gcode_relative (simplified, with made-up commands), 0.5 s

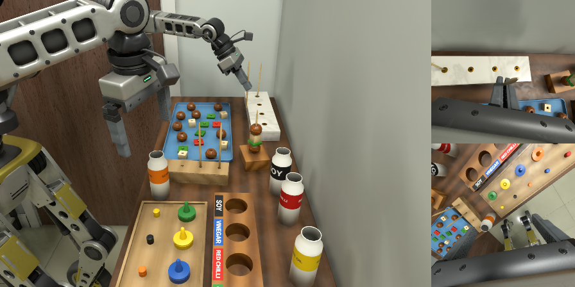R 497 -100 261, 1 9 -100, -24 -97 -9, 110. L 595 444 144, 57 0 -82, 1 -100 1, 4. Base. Camera 743 -558 551, -21 82 -53, 97 25 0

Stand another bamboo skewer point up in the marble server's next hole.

T2 G91 G1 X28.5 Y84.2 Z-12.3 A0.0 B0.0 C0.0 S0.4
